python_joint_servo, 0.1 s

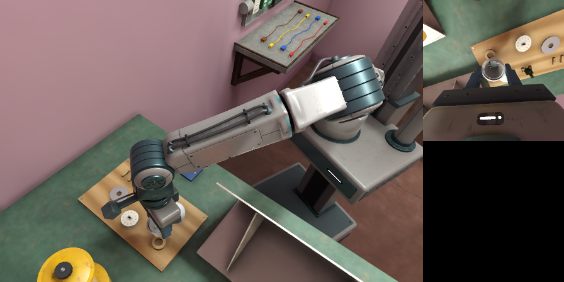R joints -28 57 -45 72 39 67 -26, 688 47 96, -1 0 -100, 13 -99 0, 51. Torso joints 494. Camera 791 342 738, -39 -53 -75, -85 52 9
arm.servo_j([-0.485, 0.988, -0.777, 1.256, 0.688, 1.172, -0.456])
arm.gripper.move(0.051)
torso.move(0.494)

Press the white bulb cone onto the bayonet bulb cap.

arm.servo_j([-0.489, 0.899, -0.795, 1.407, 0.667, 1.125, -0.539])
arm.gripper.move(0.040)
